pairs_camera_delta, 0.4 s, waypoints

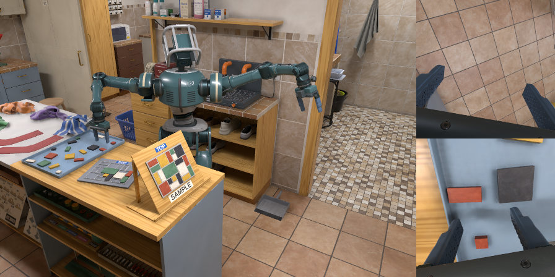R -633 9 1905, 0 90 44, -93 -16 33, 67. L 521 -148 1612, 34 90 28, 43 12 -90, 110. Base. Camera 1756, 0 -90 -44

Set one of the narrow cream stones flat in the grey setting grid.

R: position x=-58 y=-53 z=+127 rotation rx=-0.1 ry=+3.8 rz=+1.8 | L: position x=+0 y=+0 z=+0 | base forward=+0 left=+0 turn_left=+0.0
